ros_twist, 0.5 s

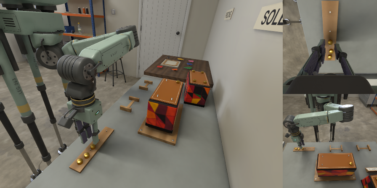R 560 -225 842, 0 0 -100, 100 -7 0, 26. Base. Camera 804 -490 1209, -23 84 -49, 95 30 6

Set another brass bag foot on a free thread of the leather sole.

twist: {linear: {x: 0.002, y: -0.002, z: -0.062}, angular: {x: -0.02, y: 0.00, z: 0.00}}
gripper: {position: 0.029}
cmd_vel: {linear: {x: 0.000, y: 0.000}, angular: {z: 0.000}}
